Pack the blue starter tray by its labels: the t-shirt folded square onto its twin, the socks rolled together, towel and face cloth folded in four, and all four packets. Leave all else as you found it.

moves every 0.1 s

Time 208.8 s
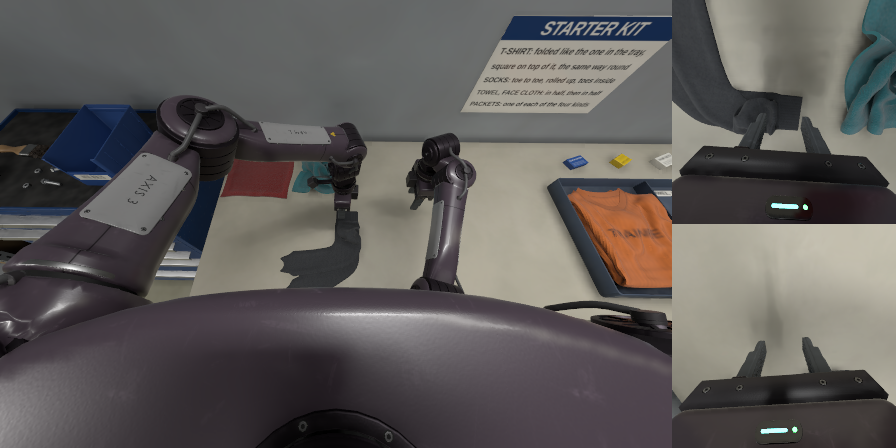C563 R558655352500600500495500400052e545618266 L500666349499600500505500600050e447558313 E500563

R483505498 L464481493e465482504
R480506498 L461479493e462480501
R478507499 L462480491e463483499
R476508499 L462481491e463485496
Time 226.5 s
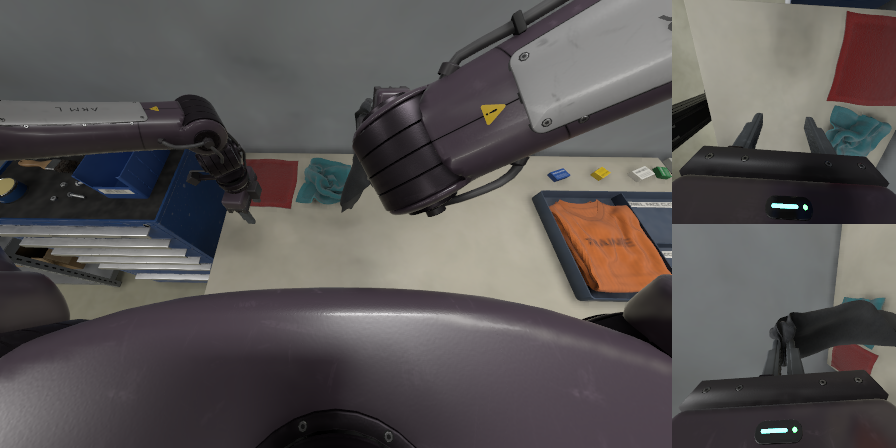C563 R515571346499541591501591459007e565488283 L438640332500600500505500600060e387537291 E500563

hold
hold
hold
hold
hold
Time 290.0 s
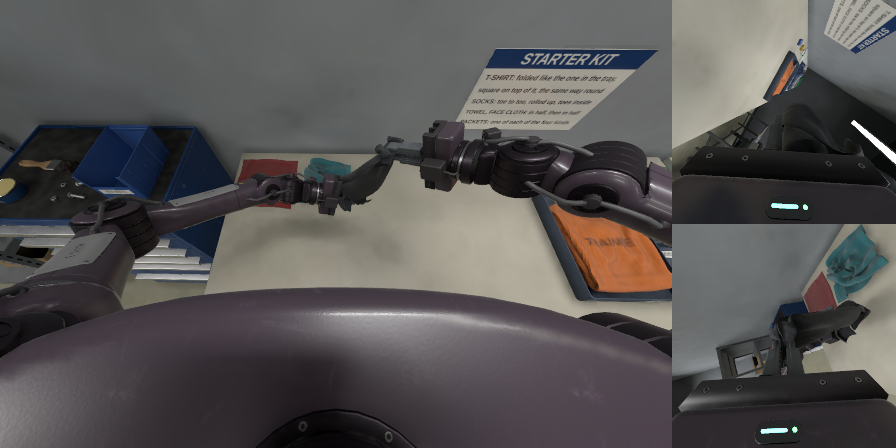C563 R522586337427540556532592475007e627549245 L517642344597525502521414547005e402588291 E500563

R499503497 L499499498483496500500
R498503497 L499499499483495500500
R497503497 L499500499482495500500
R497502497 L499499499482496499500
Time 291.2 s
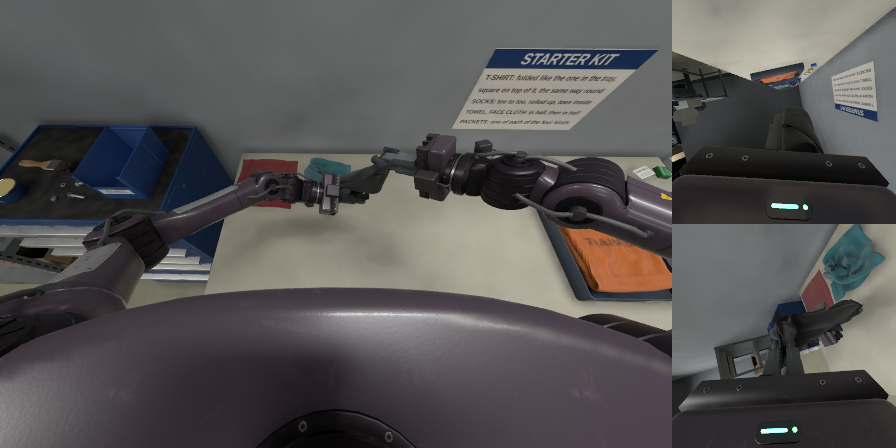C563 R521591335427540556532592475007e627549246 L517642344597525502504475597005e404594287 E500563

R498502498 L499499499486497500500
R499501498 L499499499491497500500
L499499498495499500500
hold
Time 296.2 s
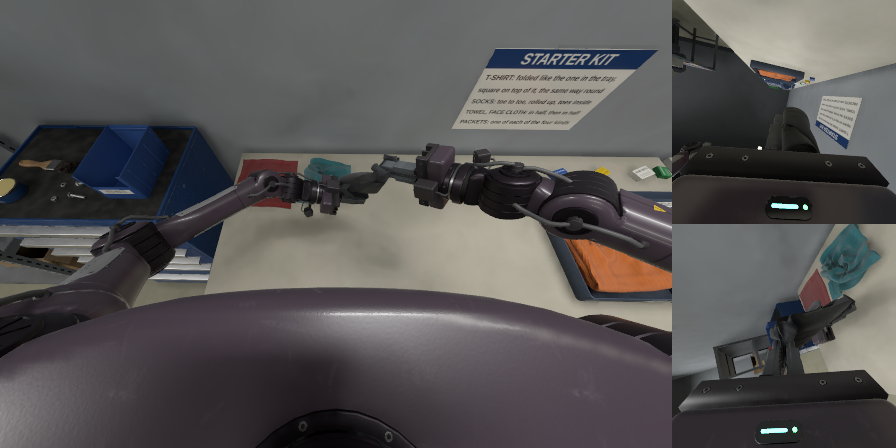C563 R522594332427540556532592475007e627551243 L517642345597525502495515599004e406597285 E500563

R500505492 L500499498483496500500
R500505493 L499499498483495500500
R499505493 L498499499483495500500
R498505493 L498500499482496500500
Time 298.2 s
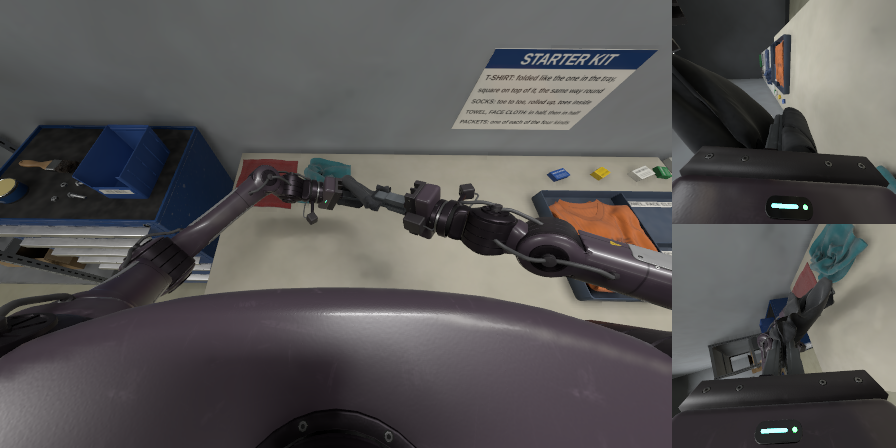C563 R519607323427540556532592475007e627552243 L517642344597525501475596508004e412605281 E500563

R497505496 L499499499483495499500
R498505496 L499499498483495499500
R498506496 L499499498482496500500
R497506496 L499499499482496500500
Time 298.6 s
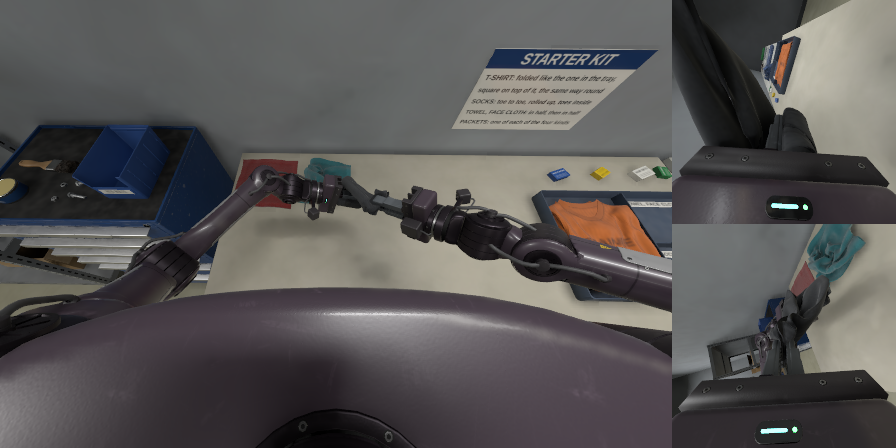C563 R519610321427540556532592475007e627551245 L517642344597525501476594478004e414607279 E500563

R497506496 L499499500483496500500
R498505497e500502506 L499500499483496500500
R498505497e499503504 L499499499483495499500
R497505496e499503505 L499499498483495499500e504501500
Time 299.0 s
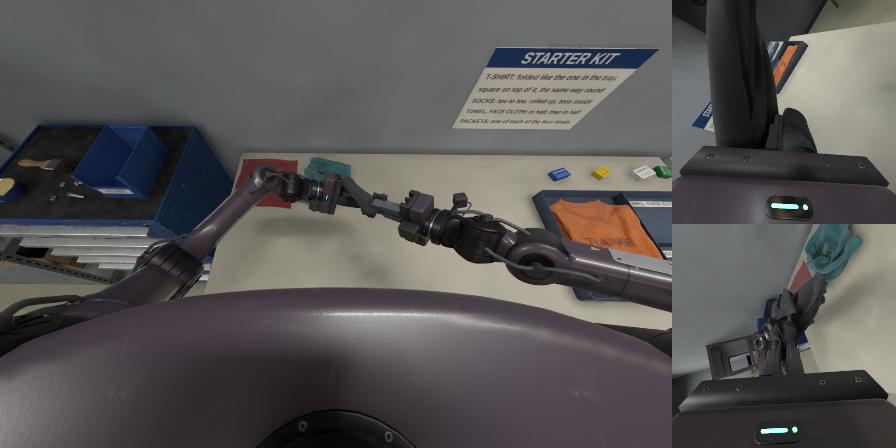C563 R518612321428540556532592475007e627551247 L517642344597525501479585452004e416608278 E500563

R497505496e499502506 L499498499483496500500
R497507496500499499500 L498499499482496500500
R497506498 L498500499482496500500
R498505499 L499500499483496500500
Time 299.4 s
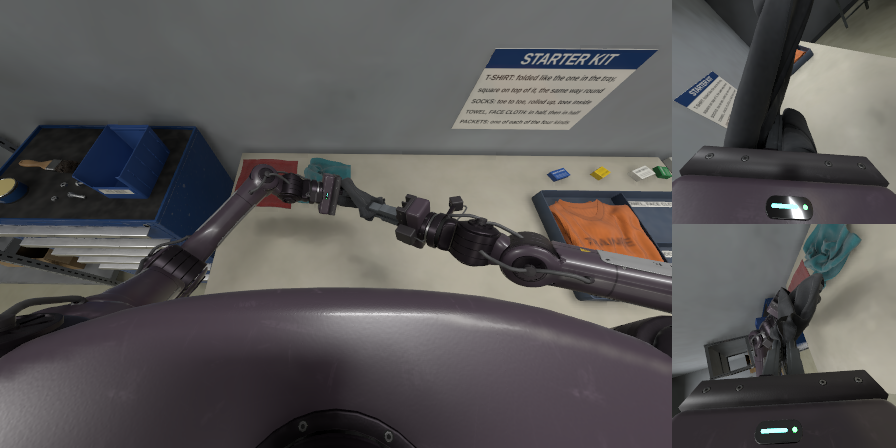C563 R517615320427541556532591475007e627553249 L517642344597525501482572433004e417609278 E500563

R498506497500500500500 L499499499483495500500
R497505497 L499499499483495499500
R497505497 L499499498483496499500
R498505497 L499499499482496500500
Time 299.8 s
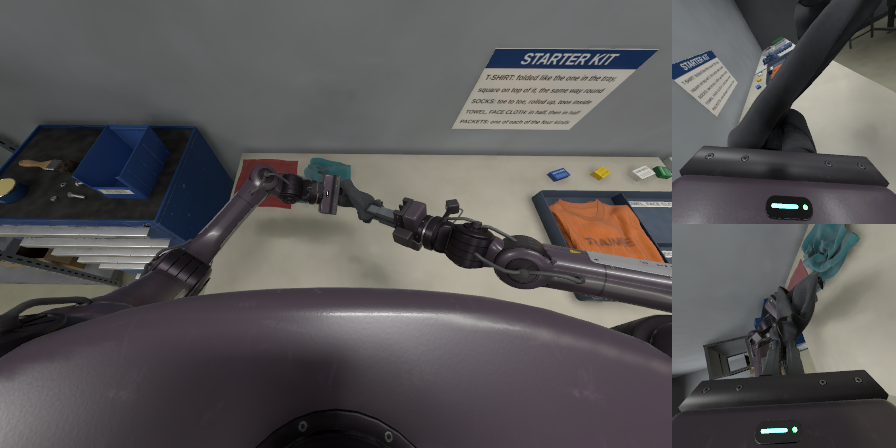C563 R516618320428541556532591475007e626554252 L517642344597524501488549414004e419610277 E500563

R498505498 L499499500482496500500
R498505498 L499499500483496500500
R498504498 L499499499487496500500
R498502498 L499499498490497499500e508503498
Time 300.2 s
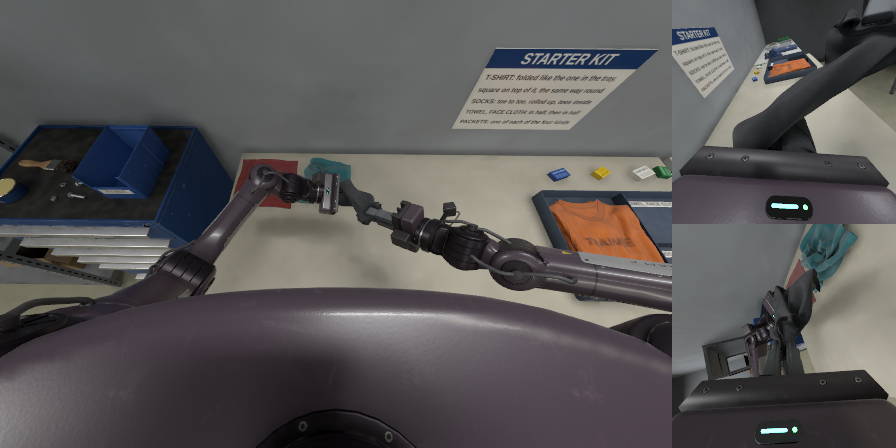C563 R516620320428541556532591475007e626554254 L517642344597525501493529404004e421611276 E500563

R498501498
hold
hold
hold
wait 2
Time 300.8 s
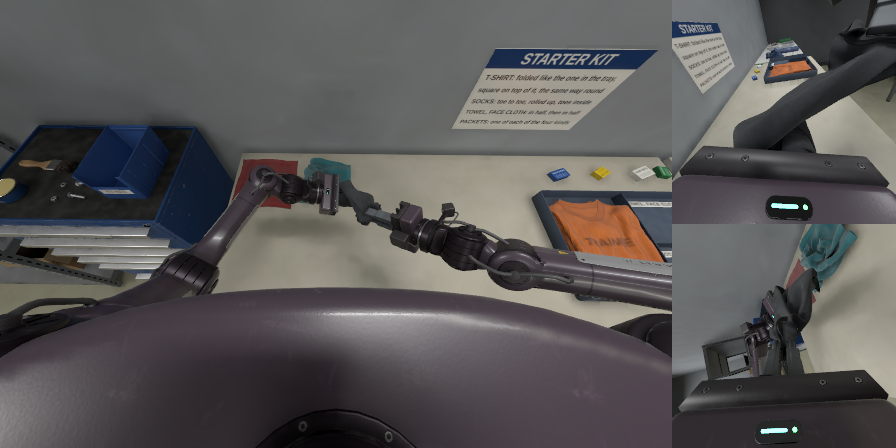C563 R516621320428541556532591475007e626555254 L517642344597524501495523403004e423612275 E500563

hold
hold
L499500499499500500500
hold
R499499498 L499499499
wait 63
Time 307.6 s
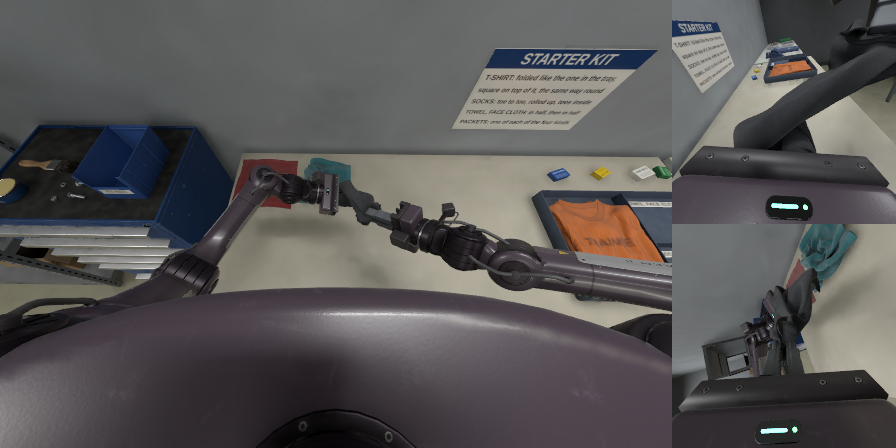C563 R516621320428541556532591475007e626555254 L517642344597524501495522403004e423612276 E500563

R498504495503497499500
R496509491506494499500
R494515489508492498500e498510506
R493521488510489498500e496513511
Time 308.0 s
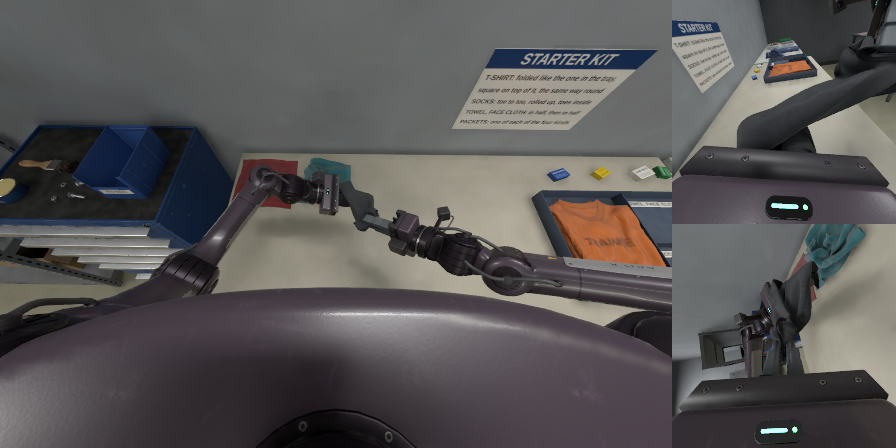C563 R514626317424537553536592487007e625557256 L517642344597524501495523403004e423612276 E500563

R493524491512488498500
R492523495512488498500
R491524496512488497500e492517517
R491525497512488498500
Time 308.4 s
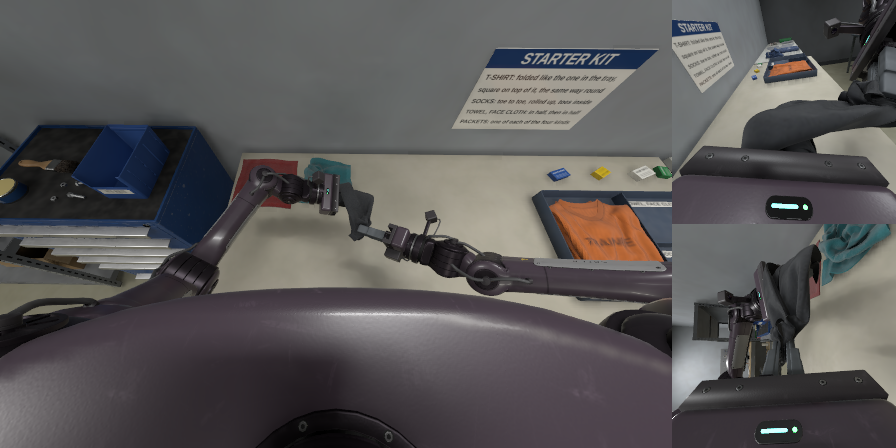C563 R511636316416531545539592510007e622563263 L517642344597524501495522403004e423612275 E500563

R492525498512488499500
R493523501513489499500
R492523504513489498500
R492522506513489499500
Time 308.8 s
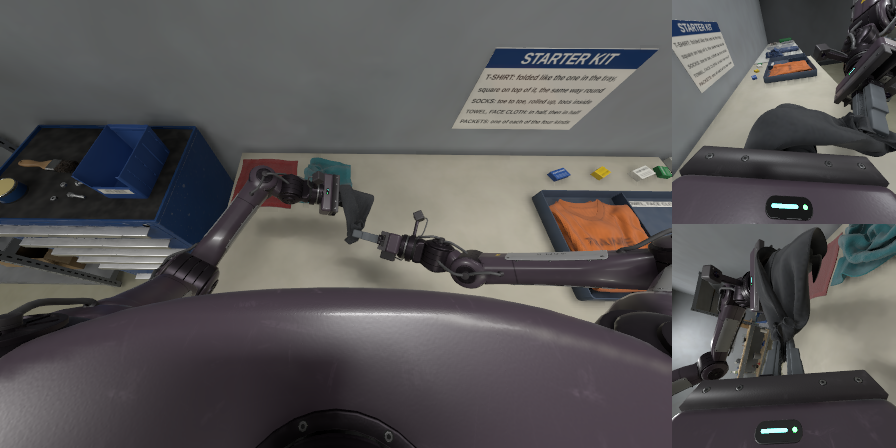C563 R508646318410523537536587534007e617571271 L517642344597524501495522403004e423612275 E500563

R493521508513489499500
R493520510513489499500
R494519512513489500500
R494517513513489500500
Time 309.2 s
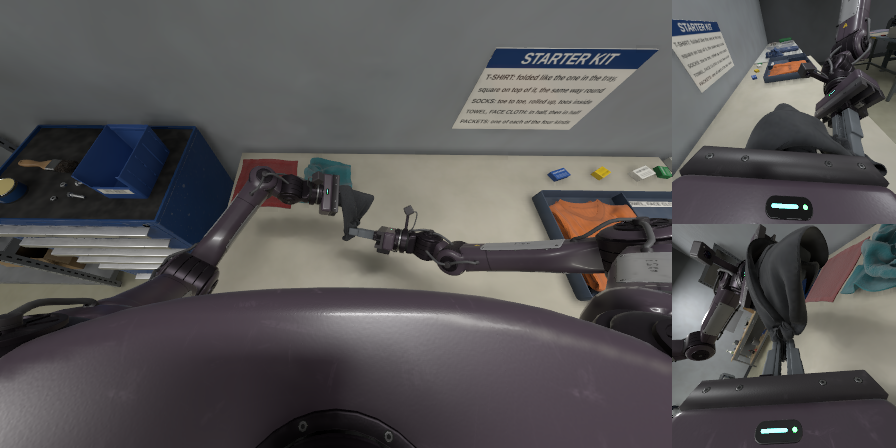C563 R506654324405516527529578555007e610578278 L517643344597525501495523403004e423612275 E500563

R495515514513490500500
R495514515513490501500
R496512516513490501500
R496509518513492500500
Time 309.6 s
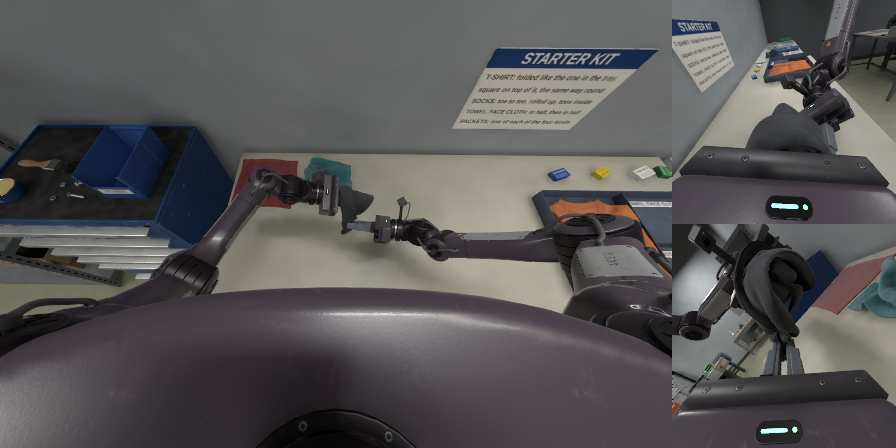C563 R505658331402509517519567572007e601585284 L517643344597525501495523403004e423612275 E500563

R496507520514493499500
R497505522516494498500
R498503522516496498500
R499501521515498497500
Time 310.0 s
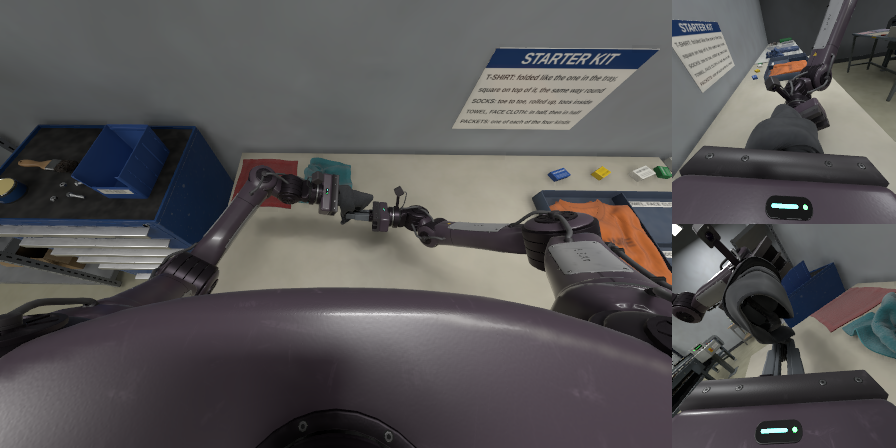C563 R504659342401506509511547588007e593590288 L517643344597524501496523403004e423612275 E500563

R499499517513500497500
R500498513509501497500
R500500507505501497500
hold
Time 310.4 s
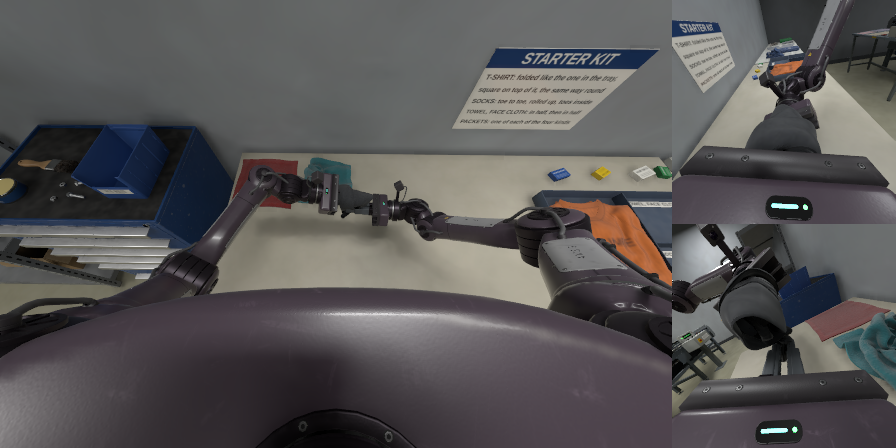C563 R504657346401506510511536593007e590590290 L517643345597524501496523403004e423612275 E500563

hold
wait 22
R499500499
R499498496
R499496495
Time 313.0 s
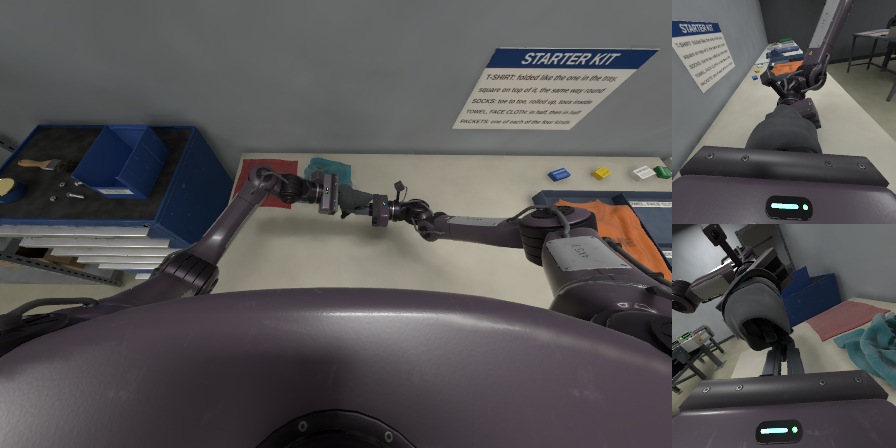C563 R504656345401506510512536593007e591589290 L517642344597524501495523403004e423612275 E500563

R499496494
hold
R499499499
hold
R499500499500500500500
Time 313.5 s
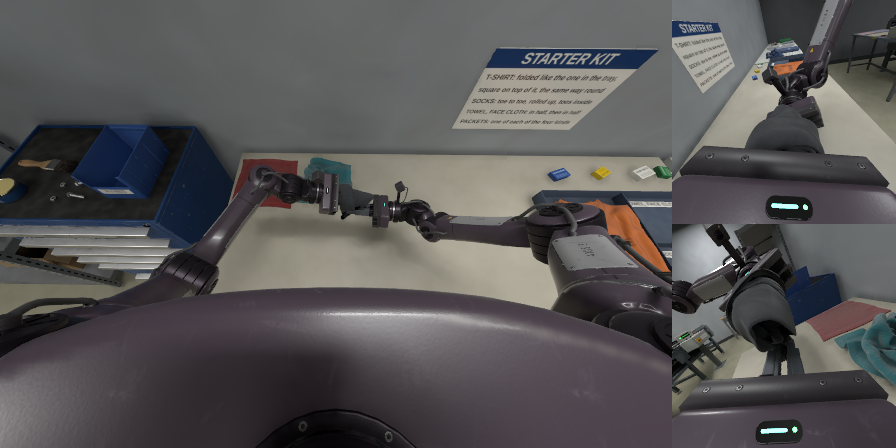C563 R504655344401507510512536593007e593587290 L517642344597524501495523403004e423612275 E500563

R499500499
hold
hold
hold
R499500500500500499510
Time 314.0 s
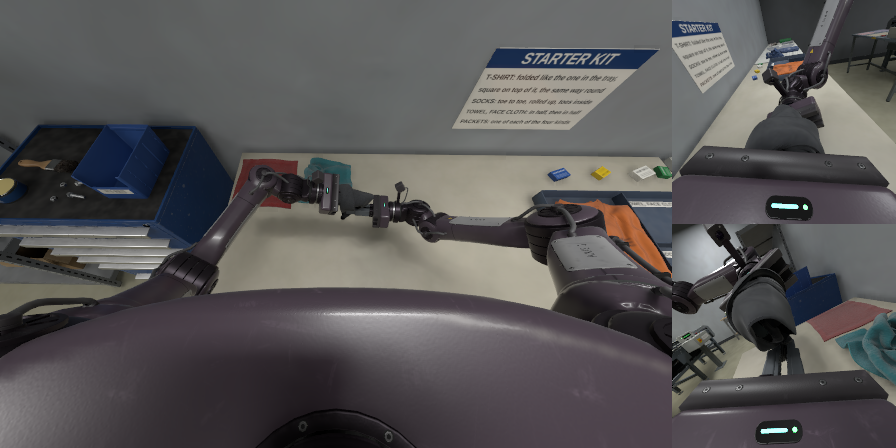C563 R504655344401506510512536593007e593588290 L517642344597524501495523403004e423612275 E500563

R499500500500500499505
hold
hold
hold
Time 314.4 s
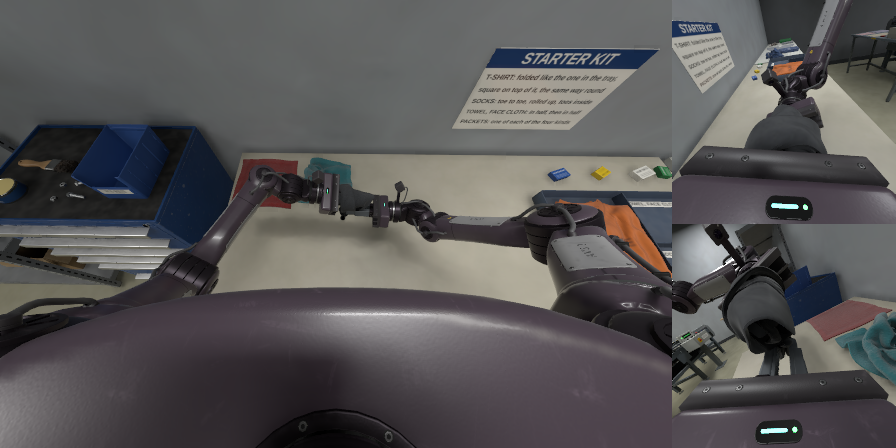C563 R504656344401507510512536592013e593587290 L517642344597524501495523403004e423612275 E500563

hold
R499500498500500500524
R499501497
R501504496500501499540
R505511494501501499540
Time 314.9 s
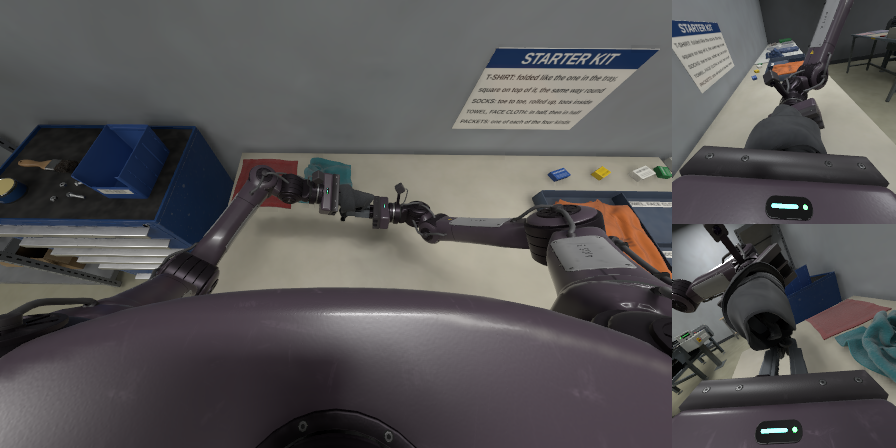C563 R504657343401507510512536592013e593588290 L517642344597524501495522403004e423612275 E500563

R510517492500500500540
R516518490499500501540
R522515489497501502540
R526508489493503505533
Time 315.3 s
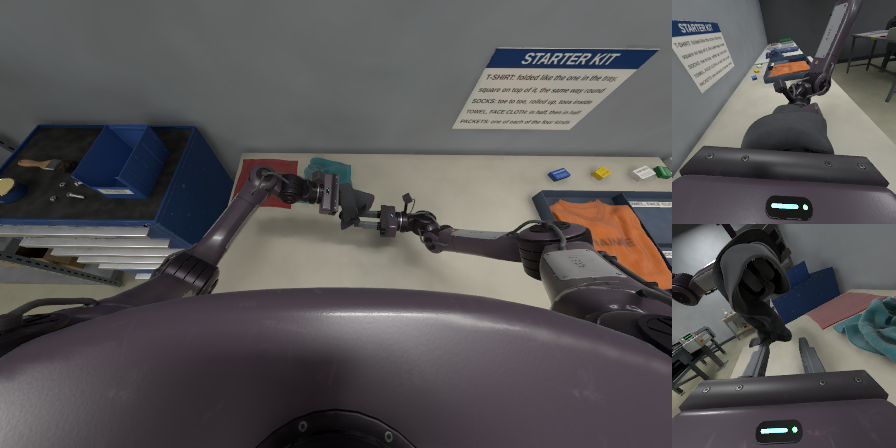C563 R511664340401506511512538592042e592594285 L517642344597524501495522403004e423612275 E500563

R527502490489505507525
R525500491487506509500
R522499492487506509500
R515499491487505509500
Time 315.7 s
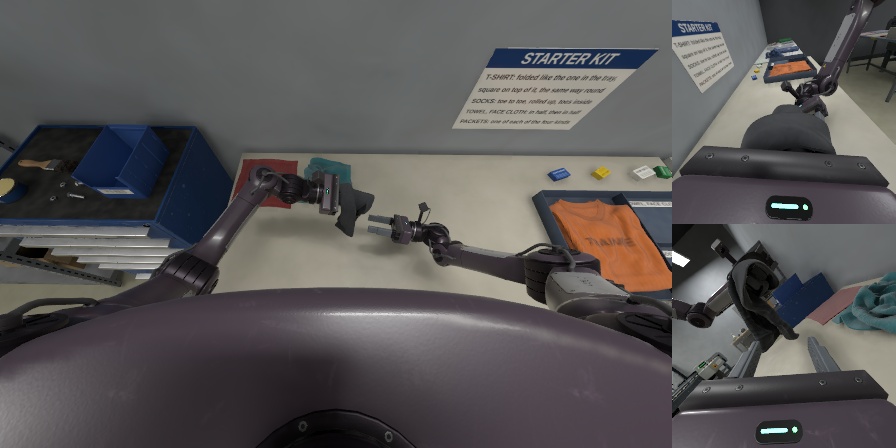C563 R523665336402495520513558580067e595599275 L517642344597524501495522403004e423612275 E500563

R508498491487505509507
R502497490487505509500
R499494489488505509500
R498492489488506509500
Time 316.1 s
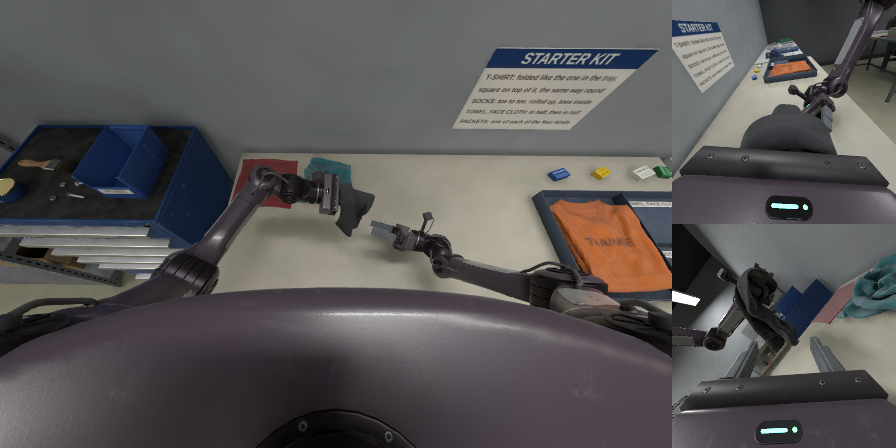C563 R525664332405487529510574566074e597603267 L517642344597524501495522403004e423612275 E500563

R498490488487506509505
R498489488487505508500
R498488488487505508500
R498486489487506509500
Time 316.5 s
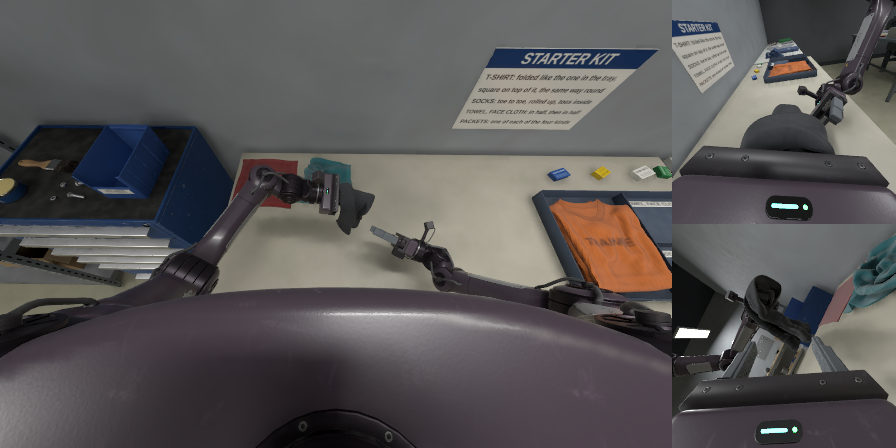C563 R524659327410482540504587549079e601602260 L517642344597524501495522403004e423612275 E500563

R497486489487506509506
R497486491488505509500
R497487492488505509500
R495487492487505509500e505496491
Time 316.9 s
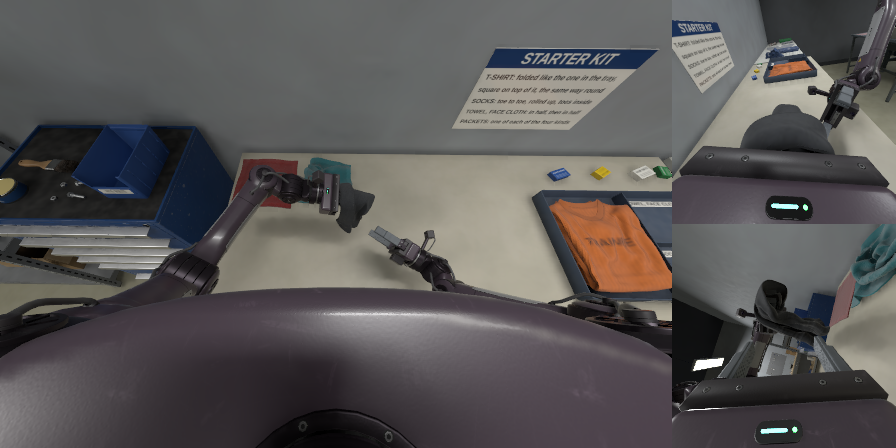C563 R523653324416479551495595531085e605600253 L517642344597524501495522403004e423612276 E500563

R492486492487505509500
R488485493487506509500
R485484494487506509504
R483483494488505509500
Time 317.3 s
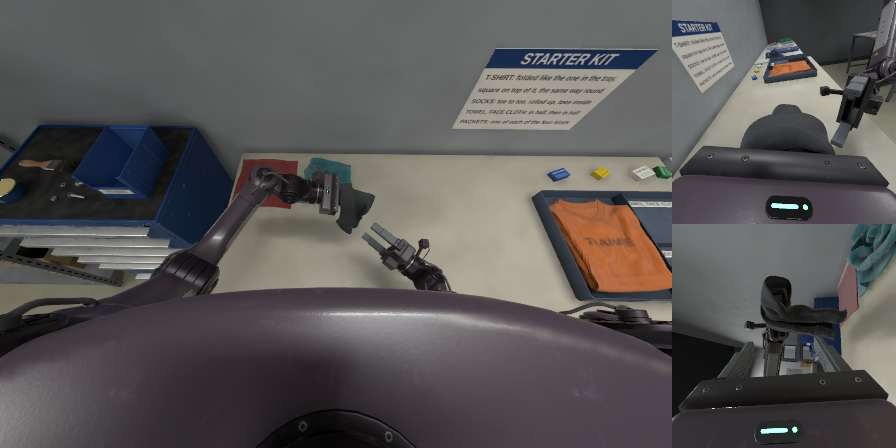C563 R518647321424480562484598512085e607599249 L517642344597524501495522403004e423612276 E500563

R482484495488505508505
R484487496490504506500
R489490497494503504500
R494494497497501502500
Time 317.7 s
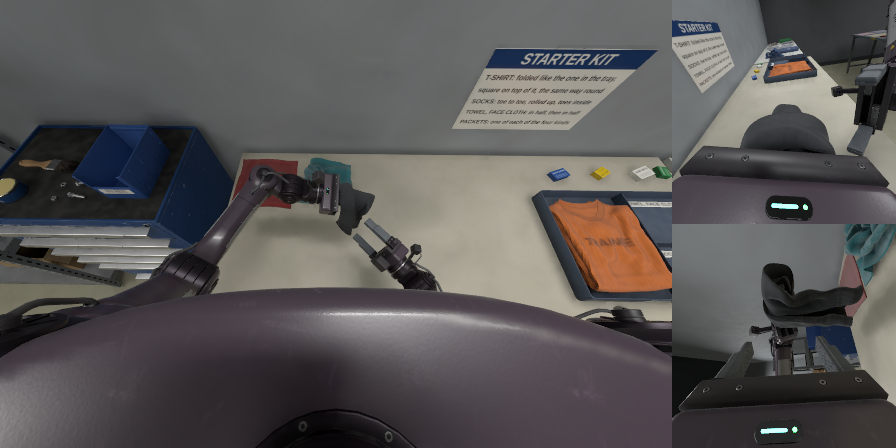C563 R513642320429482569476597500090e608598246 L517642344597524501495522403004e423612276 E500563

R498498498499500501500
hold
hold
R499499499
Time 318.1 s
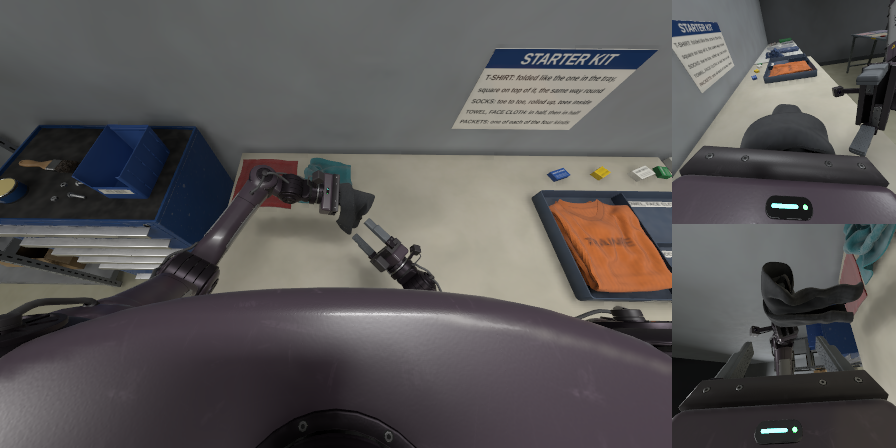C563 R512642320429482568475597500090e608598246 L517642344597524501495522403004e423612276 E500563

hold
hold
hold
hold
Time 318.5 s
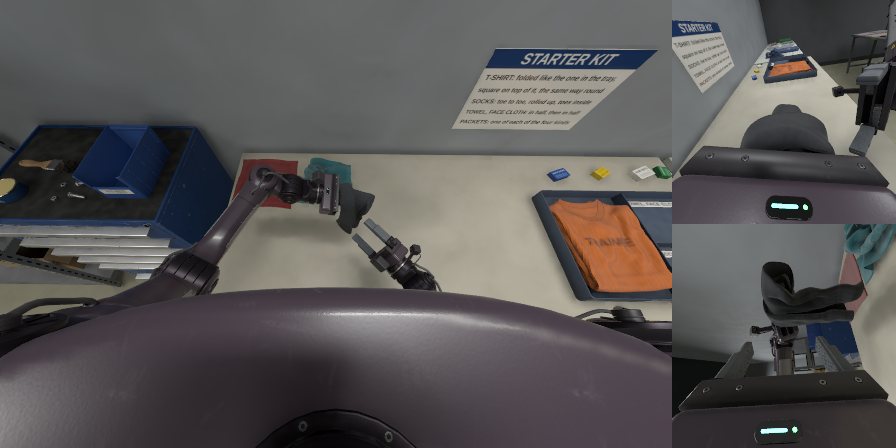C563 R512642320429482568475597500090e608598246 L517642344597524501495522403004e423612276 E500563

hold
hold
hold
hold
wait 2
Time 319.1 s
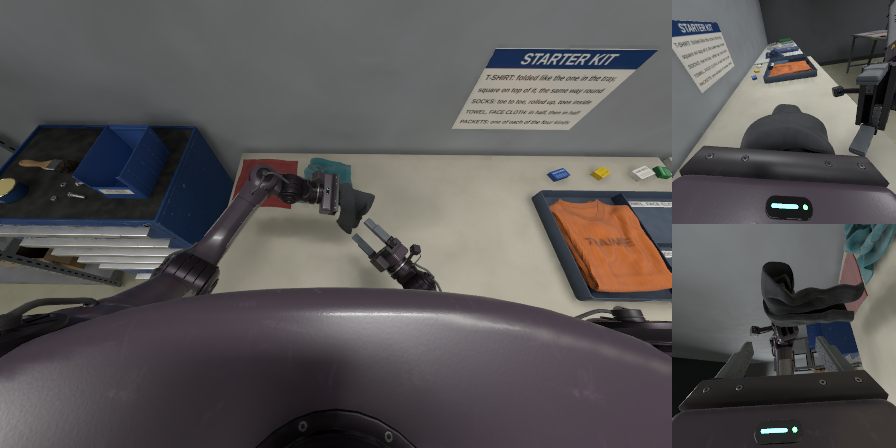C563 R512642320429482568475597500090e608599246 L517642344597524501495522403004e423612276 E500563

hold
hold
R493497500
R486495501
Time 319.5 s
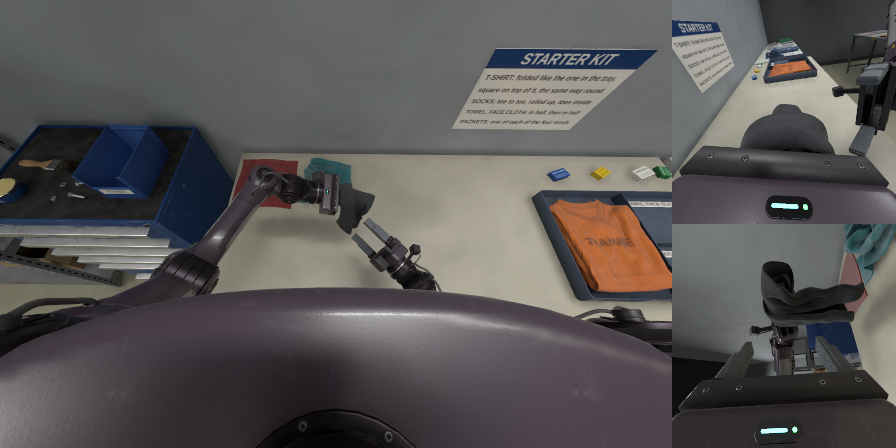C563 R512642320429482568475597500090e608599246 L517642344597524501495522403004e423612276 E500563

R480493504
R479492507
R483493510
R489496513
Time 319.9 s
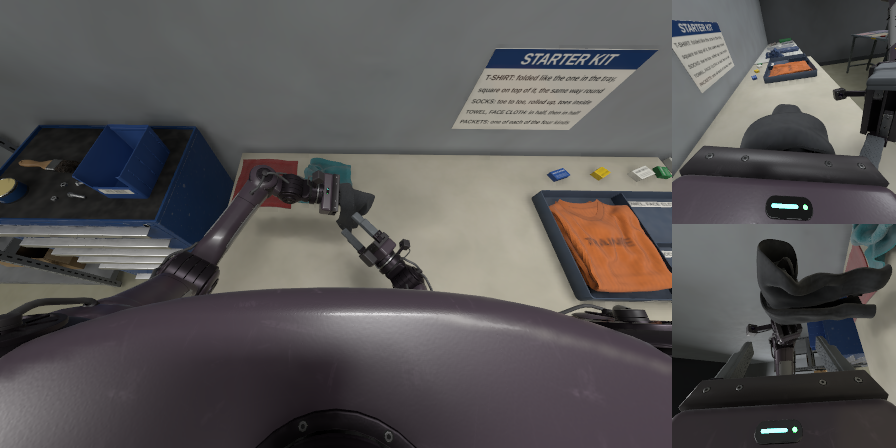C563 R504639323429482568475597500090e605602249 L517642344597524501495522403004e423612276 E500563

R494498518
R496498522
R498499524
R499499524
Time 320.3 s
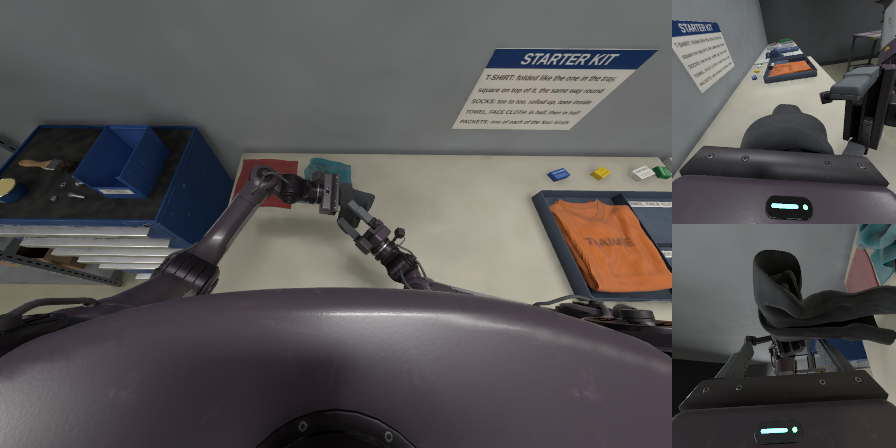C563 R502638333429482568475597500090e602603253 L517642344597524501495522403004e423612276 E500563

R499499523
R500499522500500500491
R500499522
R499499522500500500485
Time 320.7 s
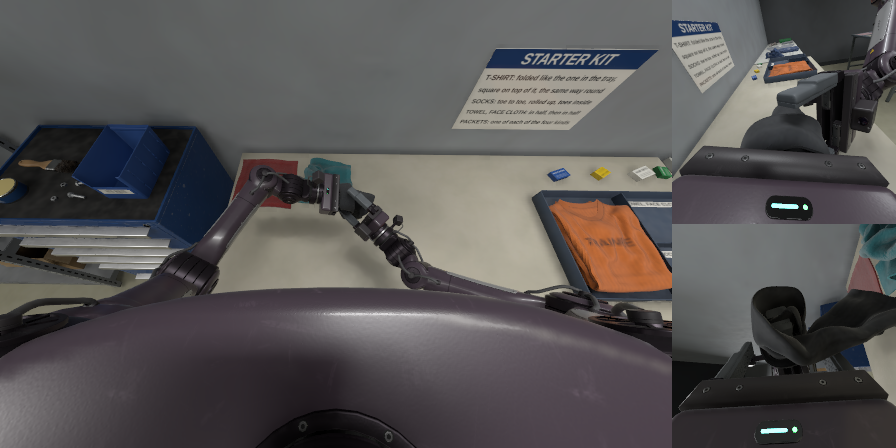C563 R501638344429482568475597500090e599605257 L517642344597524501495522403004e423612276 E500563

R500500517e494501513
R500499512
R500499506
hold
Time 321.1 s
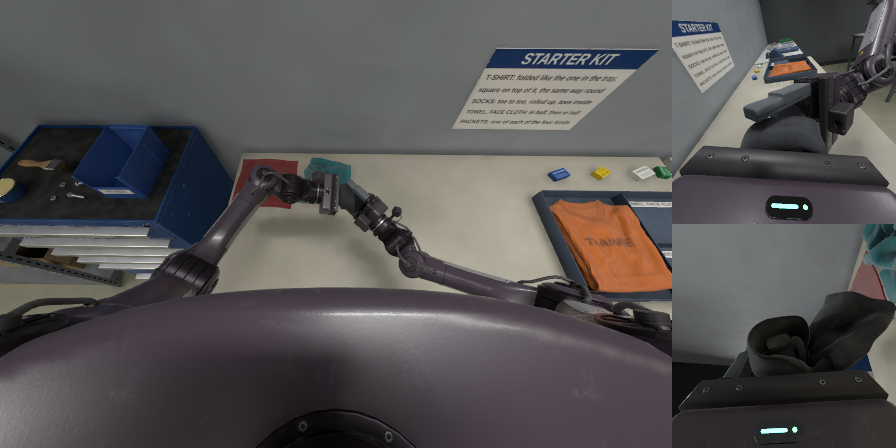C563 R501638350429482568475597500075e597605261 L517642344597524501495522403004e423612275 E500563

hold
hold
hold
hold
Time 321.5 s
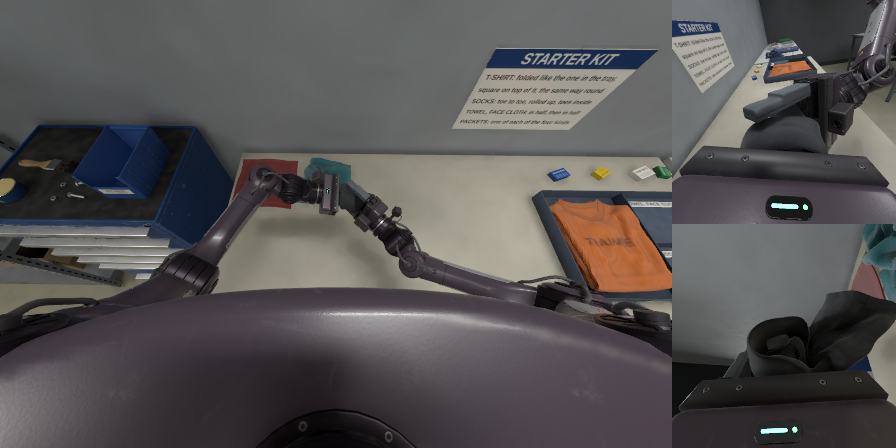C563 R502638350429482568475597500075e597605261 L517642344597524501495522403004e423612276 E500563

hold
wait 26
L499499499500500500510
L499499499500500500505
R500499499500500499495 L499499498500500500512
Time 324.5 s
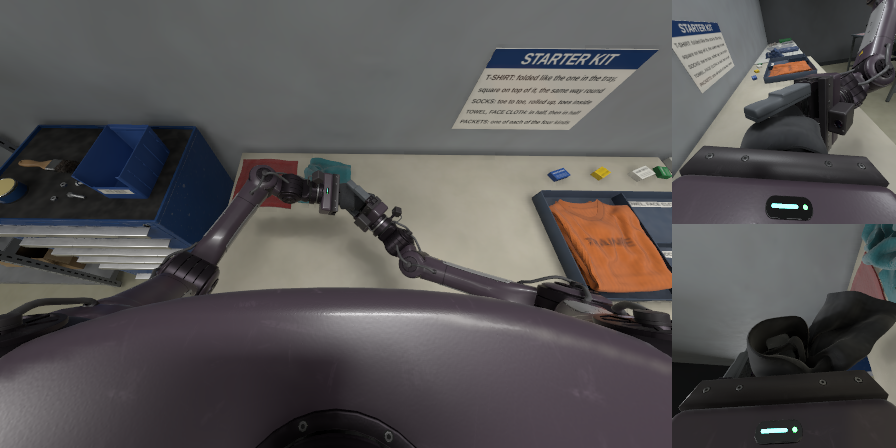C563 R502638350429482568475597500075e597605261 L517642344597524501495522403004e423612276 E500563

hold
hold
hold
hold
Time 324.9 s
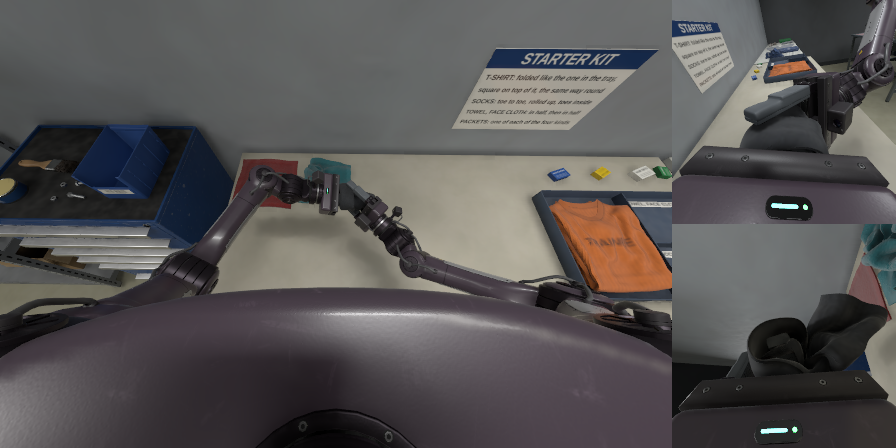C563 R502638350429482568476597500070e598605261 L517642344597524501495522403013e423612275 E500563

hold
hold
hold
L500499499
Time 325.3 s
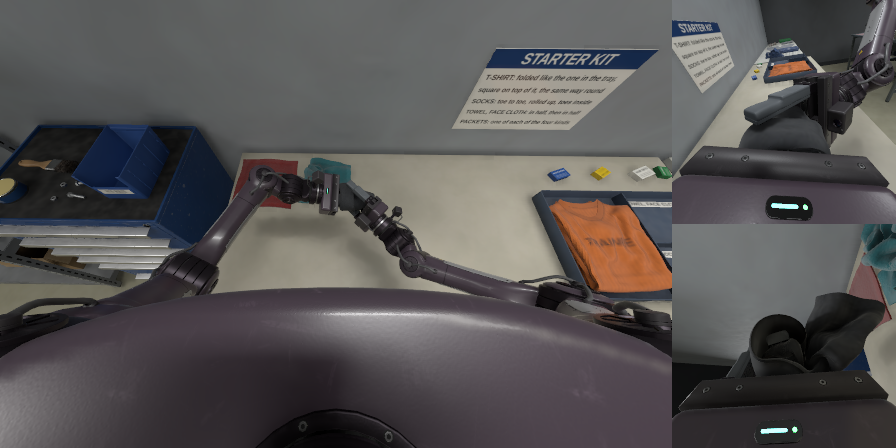C563 R502638350429482568476597500070e598605261 L517642344597524501495522403014e423612275 E500563

hold
hold
hold
hold
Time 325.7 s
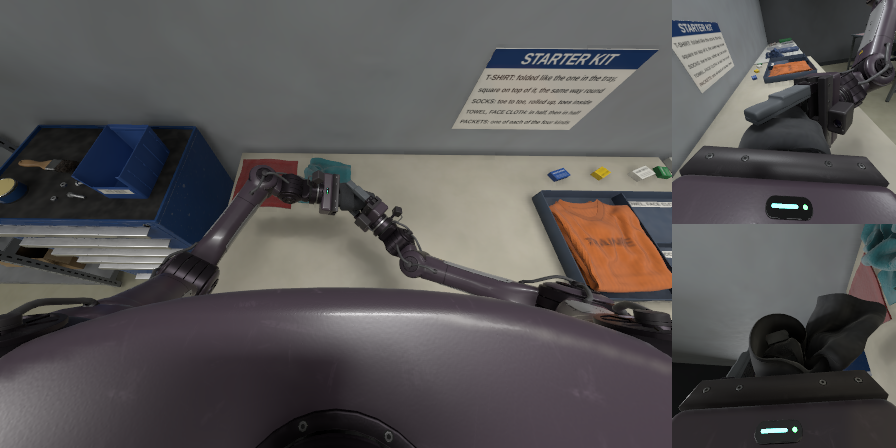C563 R502638350429482568476597500070e598605261 L517642344597524501495522403014e423612275 E500563

hold
R499500499500500500496
hold
hold
R500499499
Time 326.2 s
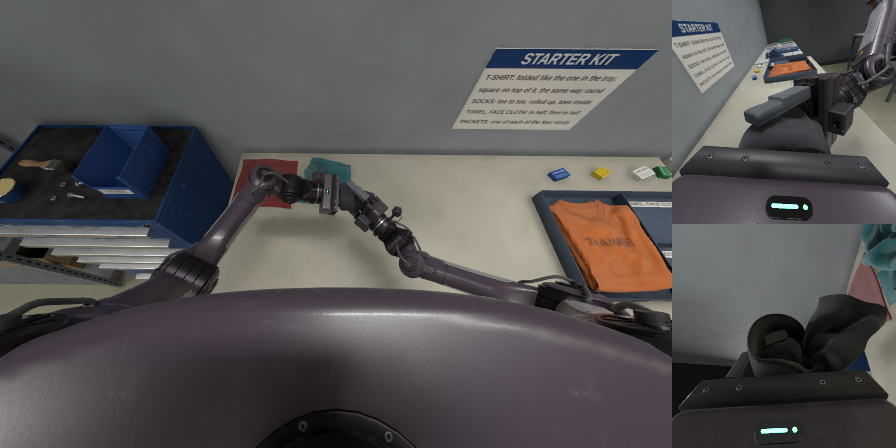C563 R502638350429482568476597500069e598605261 L517642344597524501495522403014e423612275 E500563

hold
hold
R500499499501500500496 L499499499500500500497
hold
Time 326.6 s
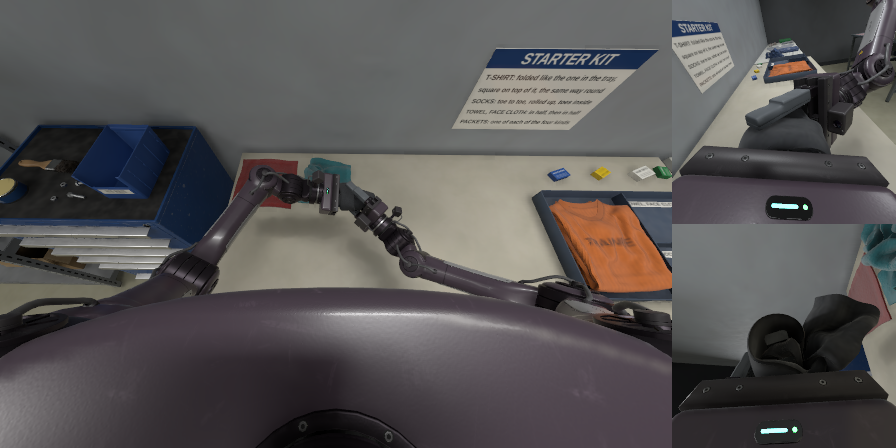C563 R502638350429482568476597500062e598605261 L517642344597524501495522403014e423612276 E500563

hold
L499500498500500500508
hold
hold
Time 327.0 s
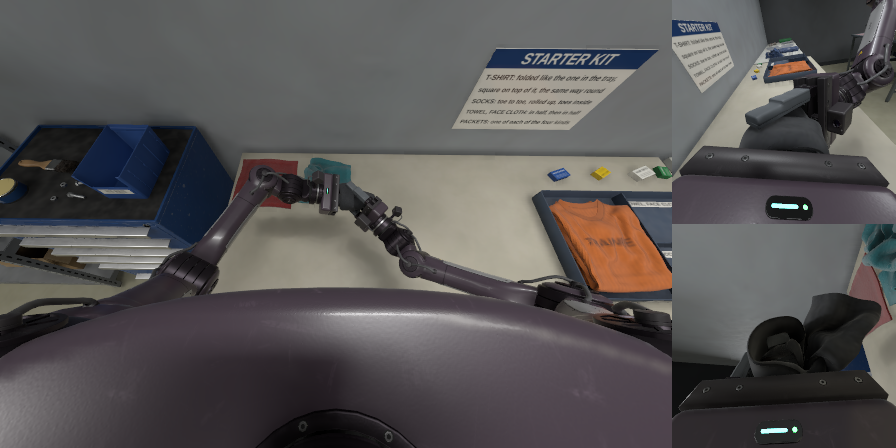C563 R502638350429482568476597500062e598605261 L517642344597524501495522403011e423612275 E500563

L500499499
hold
hold
hold
hold
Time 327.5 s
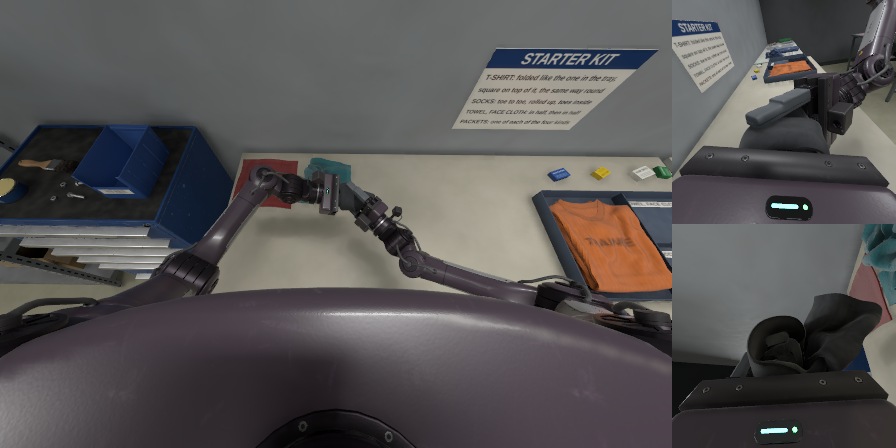C563 R502638350429482568475597500062e597605261 L517642344597524501495522403011e423612276 E500563

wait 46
R499499498500500500497
R499499498500500500509
hold
hold
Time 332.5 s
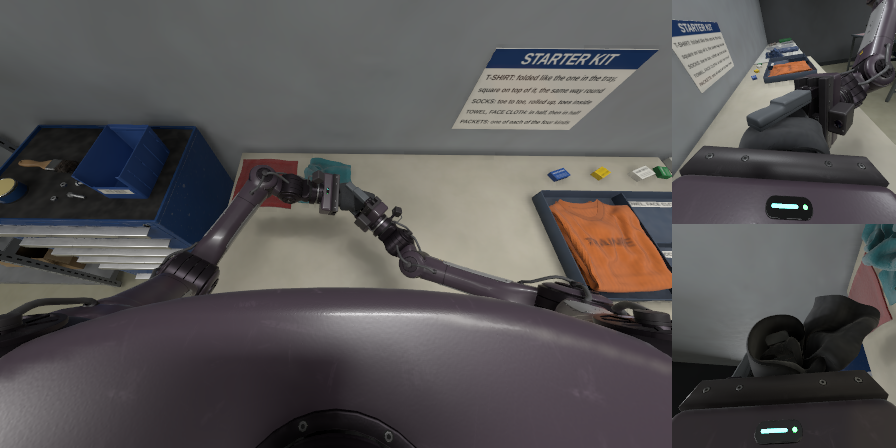C563 R502638349429482568475597500061e598605261 L517642344597524501495522403011e423612276 E500563

R500499499500500500497
hold
hold
hold
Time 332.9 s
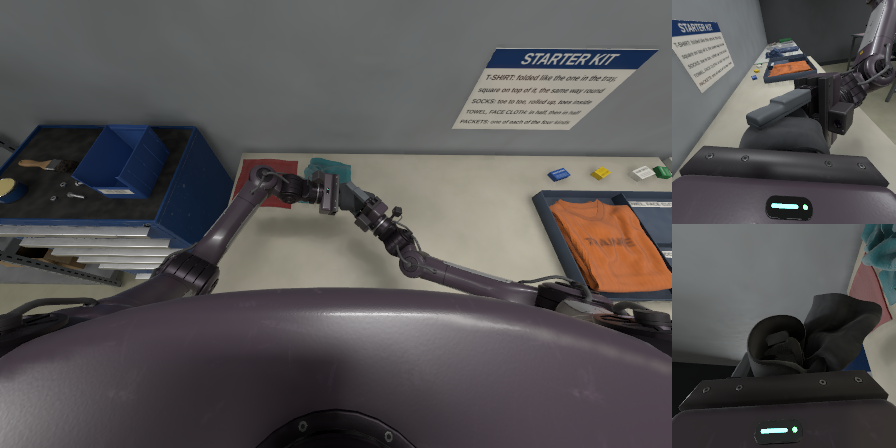C563 R502638350429482568475597500057e598605261 L517642344597524501495522403011e423612276 E500563

R499499499500500500509
R499499499500500500497
hold
hold
